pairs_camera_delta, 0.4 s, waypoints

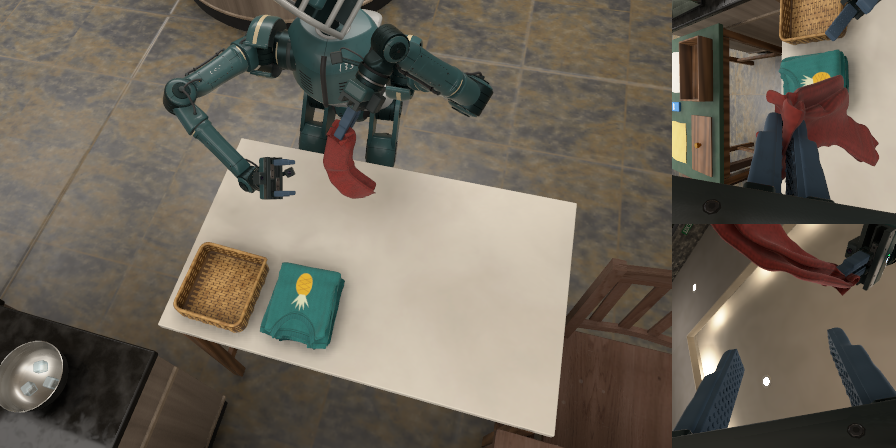R -116 -116 1298, 59 5 -80, -1 -100 -7, 65. L 13 -197 1117, -45 76 48, 44 -27 85, 5. Base. Camera 1407, -8 -46 -88

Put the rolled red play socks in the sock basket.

R: position x=+45 y=+6 z=+33 rotation rx=-17.3 ry=-13.9 rz=+14.3 | L: position x=+0 y=+0 z=+0 rotation rx=-0.1 ry=+0.0 rz=+0.1 grip=-2 | base forward=+0 left=+0 turn_left=+0.0
